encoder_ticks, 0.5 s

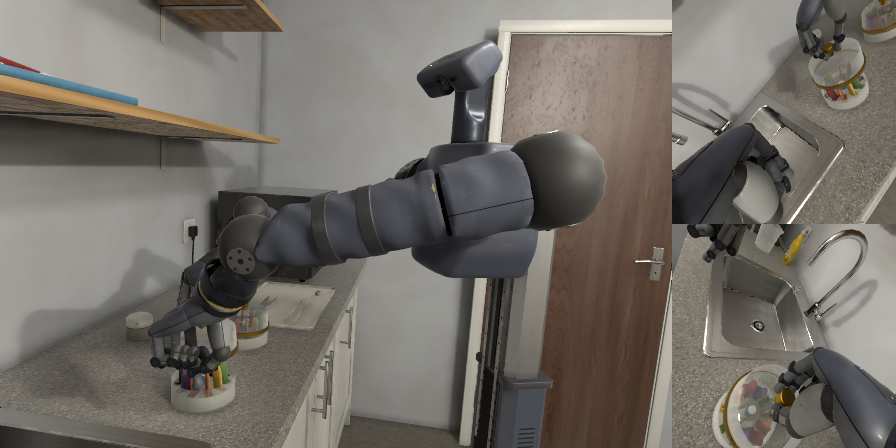R joints 52 4 -50 86 31 -81 20, 584 72 161, 0 0 -100, 82 57 0, 13, tips 15 33 124, 22 60 125, 4 62 125, -13 56 121, -28 58 109. L joints 104 66 -120 92 111 -39 -26, 565 337 173, -1 0 -100, -76 65 1, 0, tips 21 -44 80, 17 -48 124, 6 -44 74, -10 -40 66, -23 -38 60. Torso joints 840. Base. Camera 491 898 463, -17 -98 -13, -98 17 5
2639,2092,1477,3024,2397,1130,2281,13,15,33,124,22,60,125,4,62,125,-13,56,121,-28,58,109,3233,2799,685,3098,3315,1608,1754,0,21,-44,80,17,-48,124,6,-44,74,-10,-40,66,-23,-38,60,840,0,0,2048

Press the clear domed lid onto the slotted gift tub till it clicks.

2624,2096,1476,3019,2394,1152,2276,0,16,53,116,21,48,121,4,54,122,-13,56,121,-28,58,109,3233,2800,685,3098,3315,1607,1754,0,22,-44,80,17,-48,124,6,-43,74,-10,-40,66,-23,-39,60,840,0,0,2048
